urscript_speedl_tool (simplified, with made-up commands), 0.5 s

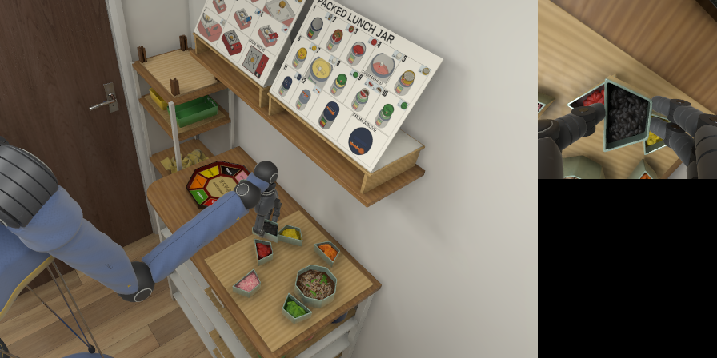R 43 1253 1074, 4 100 2, 42 -4 91, 54, tips 0 -38 176, 15 38 178, -15 38 178. Base. Camera 1369, 3 69 72, 100 -4 0

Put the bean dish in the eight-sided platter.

speedl(in_tool([0.134, 0.120, 0.004, 0.06, 0.00, 1.23]), a=5)
rq_move(191)
set_thumb([0.000, -0.004, 0.001])
set_index([0.000, 0.004, -0.001])
set_middle([0.000, 0.004, 0.000])
set_base([0.000, 0.000, 0.000])
